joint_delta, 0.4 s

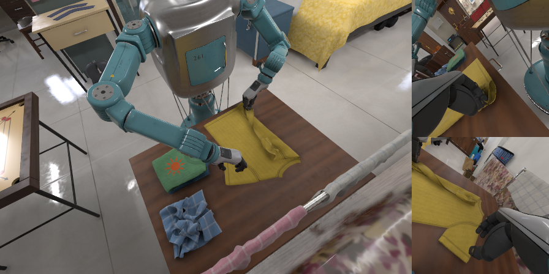R joints 96 45 -99 82 107 -42 -32, 599 -187 802, 0 1 -100, 50 87 0, 32, tips 15 24 124, 21 70 126, 4 70 126. L joints 28 37 -38 126 61 -78 -32, 357 96 743, 0 -1 -100, -7 100 -1, 0, tips 13 -48 120, 22 -51 124, 5 -55 125. Torso joints 204. Base. Camera 859 -356 1430, -55 21 -81, 51 85 -12

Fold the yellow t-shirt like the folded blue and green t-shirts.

R500500500500500501500501t500500500i500500500m500499500 L566458458536459396595500t506478487i498517491m500511495 B500500500
